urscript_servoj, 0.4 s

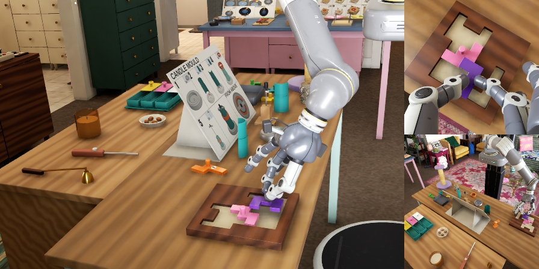R joints -38 76 44 102 81 -68 54, 340 545 67, 46 21 -86, 47 -88 4, 7, tips 0 -16 175, 30 94 176, 0 14 177, -30 94 176. Torso joints 886. Base. Camera 115 1490 613, 35 -86 -38, -93 -35 -6
servoj([-0.6587, 1.3180, 0.7659, 1.7873, 1.4123, -1.1894, 0.9401])
rq_move(243)
set_thumb([0.000, -0.016, 0.175])
set_index([0.030, 0.094, 0.176])
set_middle([0.000, 0.014, 0.177])
set_ring([-0.030, 0.094, 0.176])
set_torso([0.886])
set_base([0.000, 0.000, 0.0000])

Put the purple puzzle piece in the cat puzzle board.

servoj([-0.6653, 1.3347, 0.7548, 1.7804, 1.3864, -1.1902, 0.9708])
rq_move(255)
set_thumb([0.000, -0.004, 0.170])
set_middle([0.000, -0.005, 0.169])
set_base([0.000, 0.000, 0.0001])
